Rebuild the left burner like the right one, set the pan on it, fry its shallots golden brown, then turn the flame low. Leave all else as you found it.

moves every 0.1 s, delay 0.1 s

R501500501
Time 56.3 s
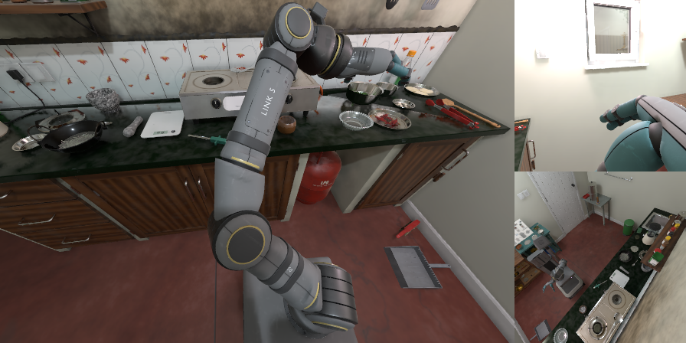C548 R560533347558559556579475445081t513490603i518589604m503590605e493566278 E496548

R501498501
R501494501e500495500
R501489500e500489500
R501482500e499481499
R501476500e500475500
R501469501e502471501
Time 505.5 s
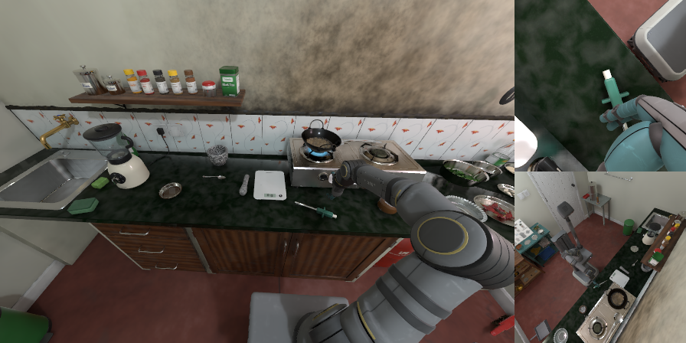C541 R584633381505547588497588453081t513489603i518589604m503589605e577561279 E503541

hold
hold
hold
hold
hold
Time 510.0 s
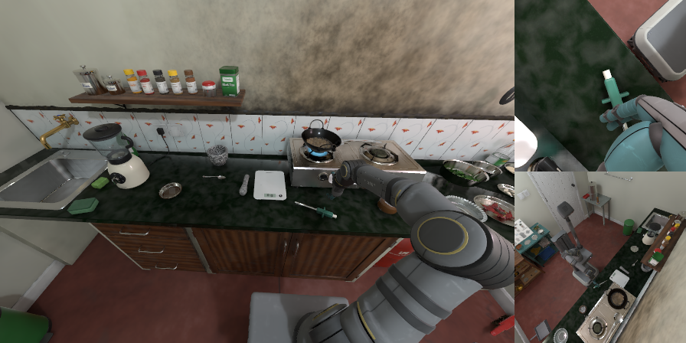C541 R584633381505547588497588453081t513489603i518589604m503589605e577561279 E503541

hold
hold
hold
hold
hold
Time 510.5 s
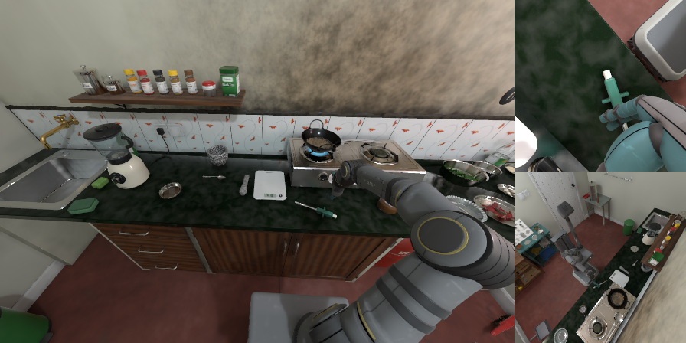C541 R584633381505547588497588453081t513489603i518589604m503589605e577561279 E503541

hold
hold
hold
hold
hold
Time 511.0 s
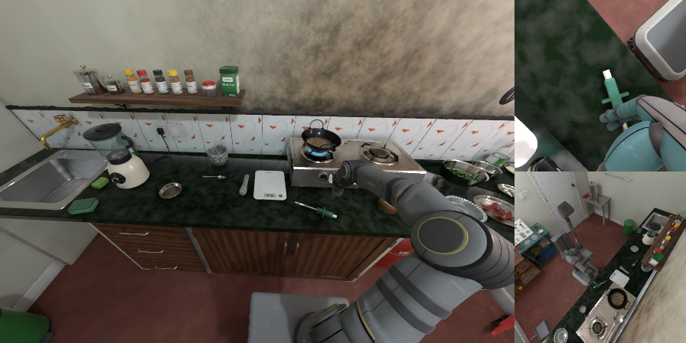C541 R584633381505547588497588453081t513489603i518589604m503589605e577561279 E503541

hold
hold
hold
hold
hold
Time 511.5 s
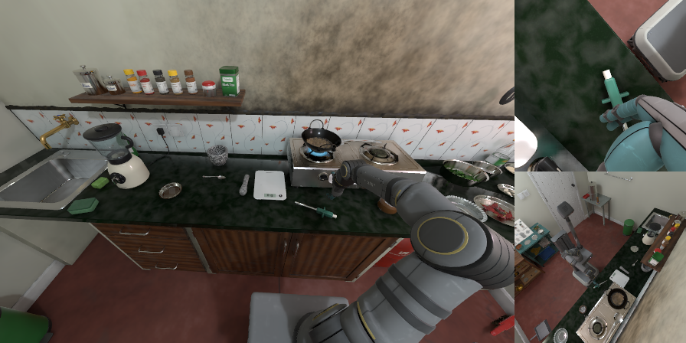C541 R584633381505547588497588453081t513489603i518589604m503589605e577561279 E503541

hold
hold
hold
hold
hold
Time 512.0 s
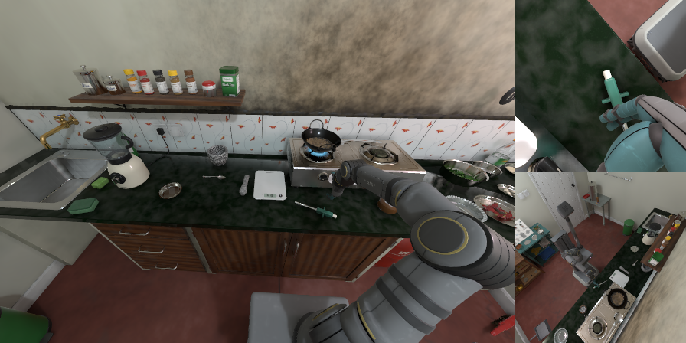C541 R584633381505547588497588453081t513489603i518589604m503589605e577561279 E503541

hold
hold
hold
hold
hold
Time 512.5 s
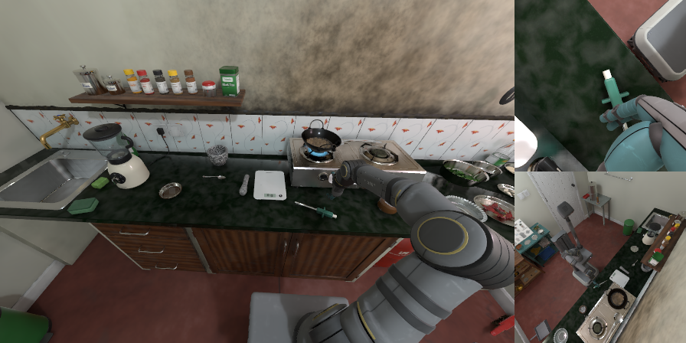C541 R584633381505547588497588453081t513489603i518589604m503589605e577561279 E503541

hold
hold
hold
hold
hold
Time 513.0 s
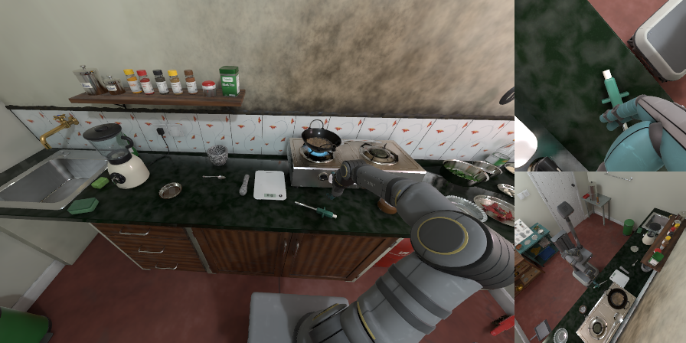C541 R584633381505547588497588453081t513489603i518589604m503589605e577561279 E503541

hold
hold
hold
hold
hold
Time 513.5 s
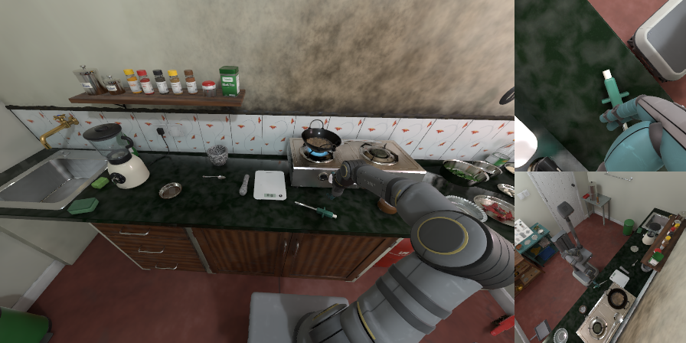C541 R584633381505547588497588453081t513489603i518589604m503589605e577561279 E503541

hold
hold
hold
hold
hold
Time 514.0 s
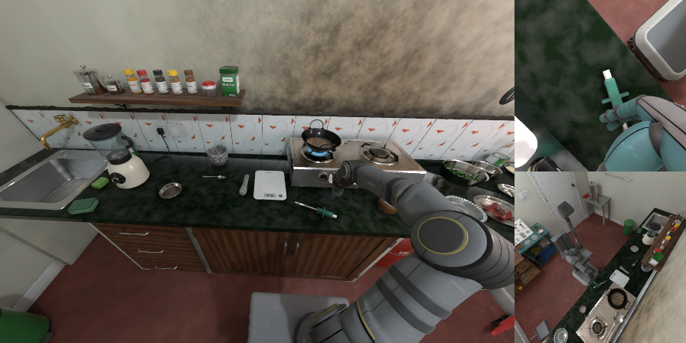C541 R584633381505547588497588453081t513489603i518589604m503589605e577561279 E503541

hold
hold
hold
hold
hold
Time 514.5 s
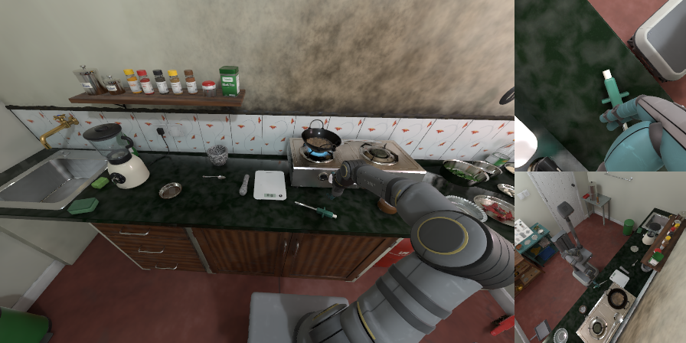C541 R584633381505547588497588453081t513489603i518589604m503589605e577561279 E503541

hold
hold
hold
hold
hold
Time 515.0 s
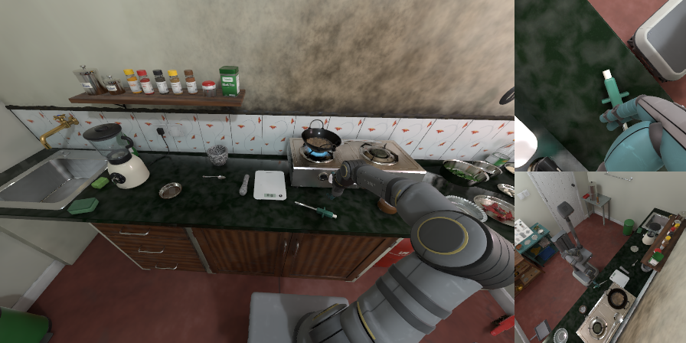C541 R584633381505547588497588453081t513489603i518589604m503589605e577561279 E503541

hold
hold
hold
hold
hold
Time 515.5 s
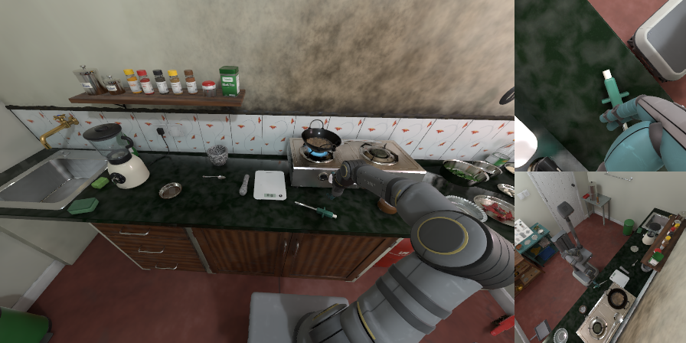C541 R584633381505547588497588453081t513489603i518589604m503589605e577561279 E503541

hold
hold
hold
hold
hold
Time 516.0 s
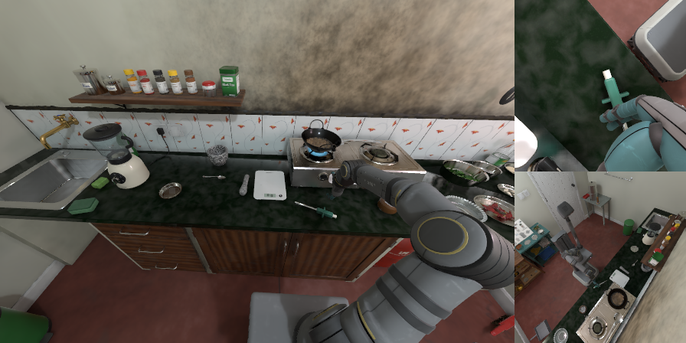C541 R584633381505547588497588453081t513489603i518589604m503589605e577561279 E503541

hold
hold
hold
hold
hold
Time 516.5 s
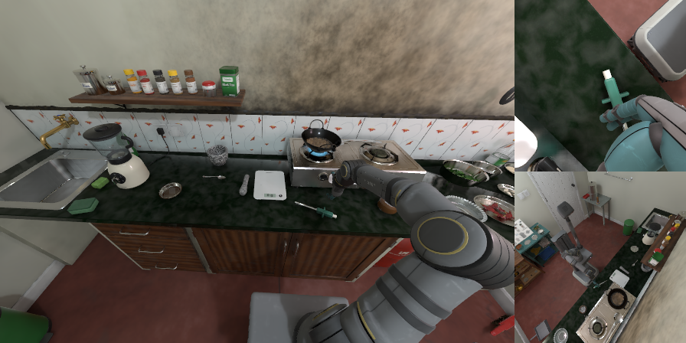C541 R584633381505547588497588453081t513489603i518589604m503589605e577561279 E503541

hold
hold
hold
hold
hold
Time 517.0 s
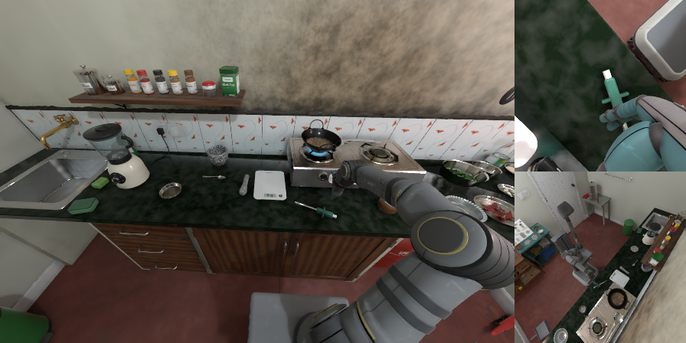C541 R584633381505547588497588453081t513489603i518589604m503589605e577561279 E503541

hold
hold
hold
hold
hold
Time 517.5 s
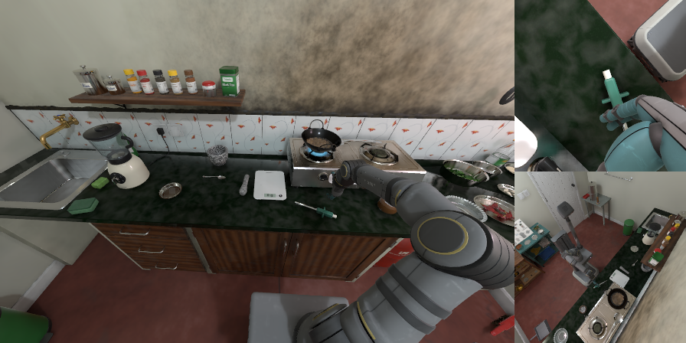C541 R584633381505547588497588453081t513489603i518589604m503589605e577561279 E503541

hold
hold
hold
hold
hold
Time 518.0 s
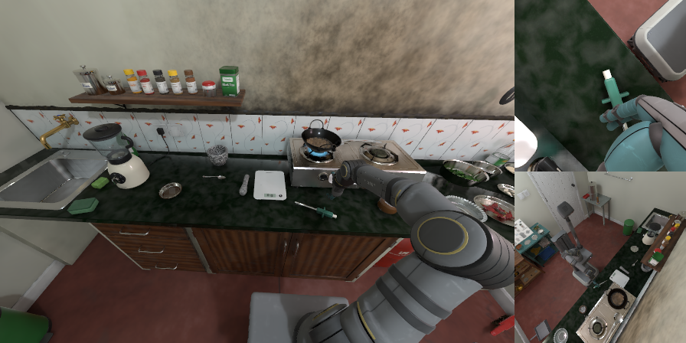C541 R584633381505547588497588453081t513489603i518589604m503589605e577561279 E503541

hold
hold
hold
hold
hold
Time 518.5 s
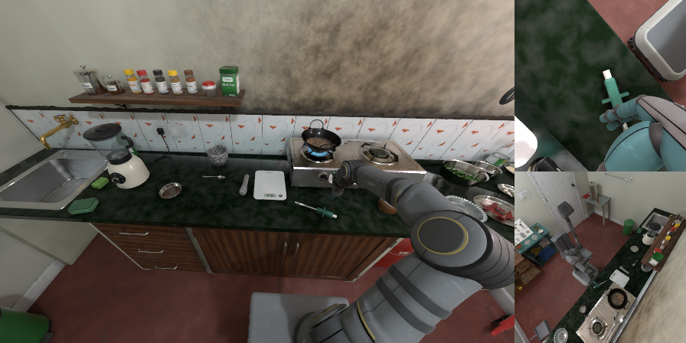C541 R584633381505547588497588453081t513489603i518589604m503589605e577561279 E503541

hold
hold
hold
hold
hold
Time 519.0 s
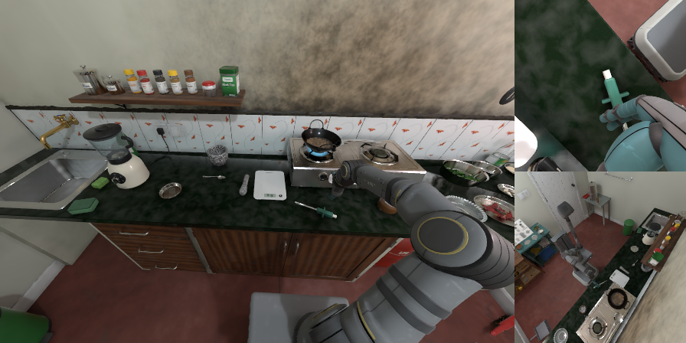C541 R584633381505547588497588453081t513489603i518589604m503589605e577561279 E503541

hold
hold
hold
hold
hold
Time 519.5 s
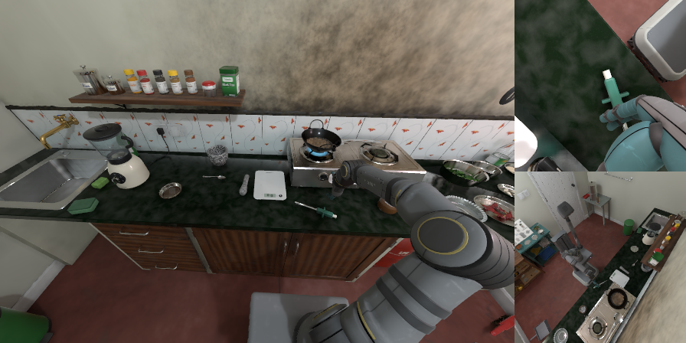C541 R584633381505547588497588453081t513489603i518589604m503589605e577561279 E503541

hold
hold
hold
hold
hold
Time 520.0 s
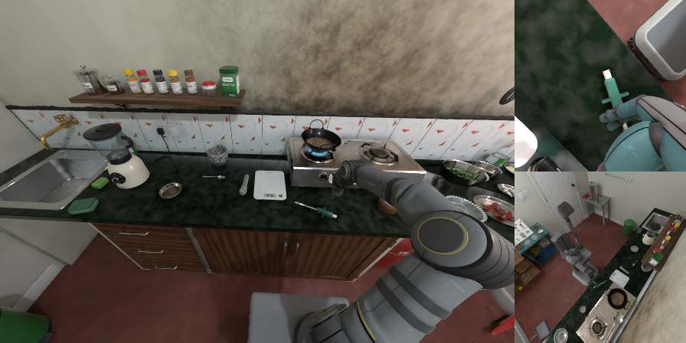C541 R584633381505547588497588453081t513489603i518589604m503589605e577561279 E503541

hold
hold
hold
hold
hold
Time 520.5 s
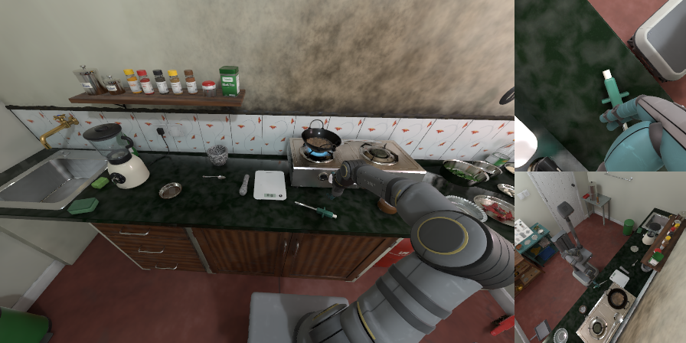C541 R584633381505547588497588453081t513489603i518589604m503589605e577561279 E503541

hold
hold
hold
hold
hold
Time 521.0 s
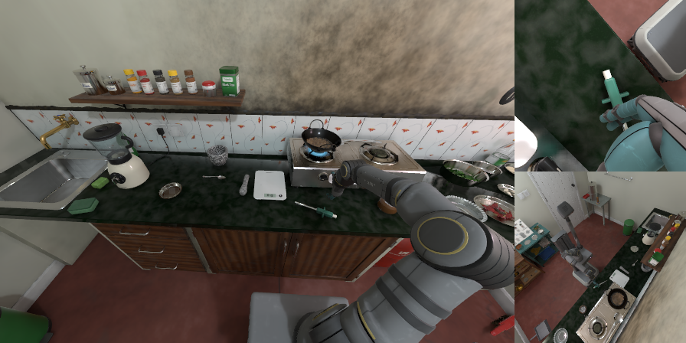C541 R584633381505547588497588453081t513489603i518589604m503589605e577561279 E503541

hold
hold
hold
hold
hold
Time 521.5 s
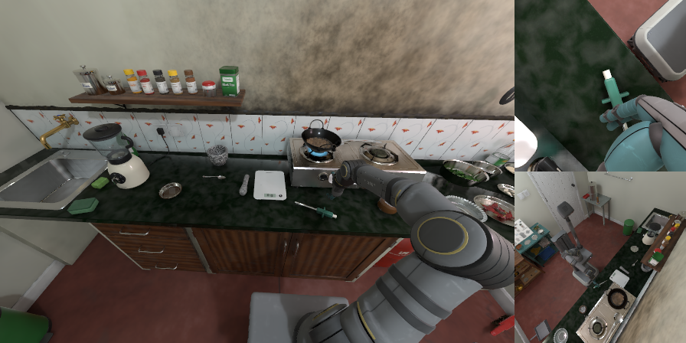C541 R584633381505547588497588453081t513489603i518589604m503589605e577561279 E503541

hold
hold
hold
hold
hold
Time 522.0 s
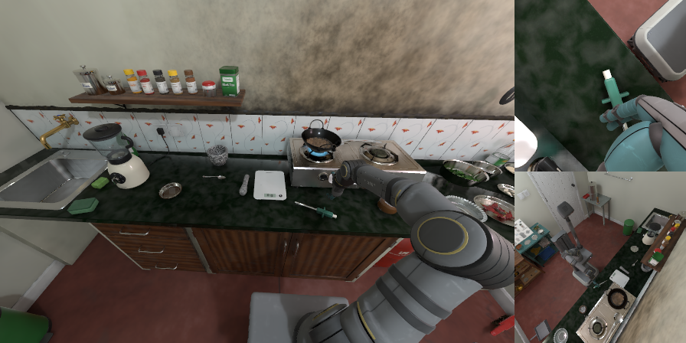C541 R584633381505547588497588453081t513489603i518589604m503589605e577561279 E503541

hold
hold
hold
hold
hold
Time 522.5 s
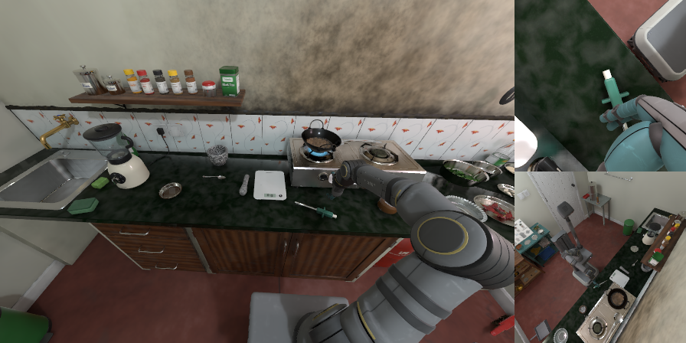C541 R584633381505547588497588453081t513489603i518589604m503589605e577561279 E503541

hold
hold
hold
hold
hold
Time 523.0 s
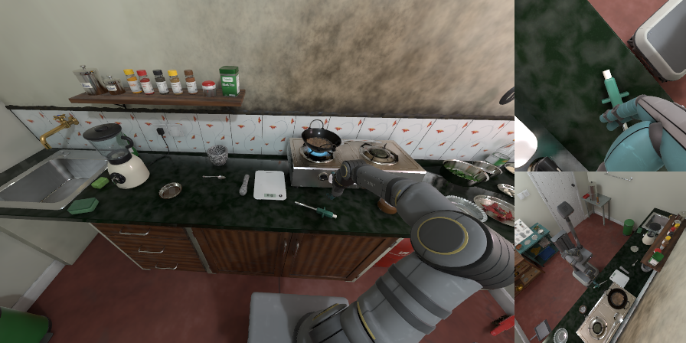C541 R584633381505547588497588453081t513489603i518589604m503589605e577561279 E503541

hold
hold
hold
hold
hold
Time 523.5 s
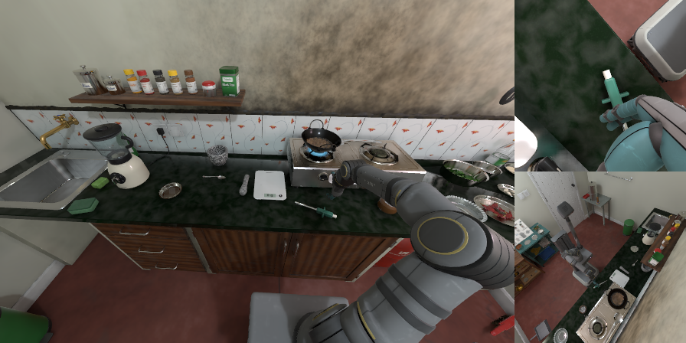C541 R584633381505547588497588453081t513489603i518589604m503589605e577561279 E503541

hold
hold
hold
hold
hold
